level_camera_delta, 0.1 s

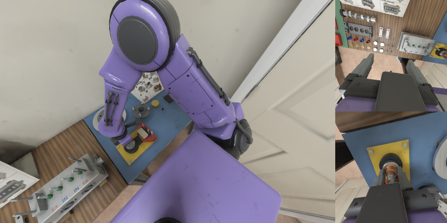R -205 577 190, 0 100 0, -71 0 70, 37. L -564 280 -121, 0 100 0, 70 0 72, 94. Base. Head -46 56. Camera 658, 0 83 56, 100 0 0

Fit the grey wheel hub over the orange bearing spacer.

R501460505500510500500 L501500500500500500500 E501500
